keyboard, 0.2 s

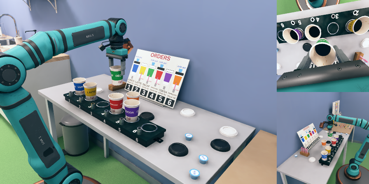R -104 329 1098, 1 100 0, -78 1 63, 70. Base. Camera 572, 1 37 93, 100 -2 0

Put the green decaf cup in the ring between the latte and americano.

> a41 f16 w7 e3 x4
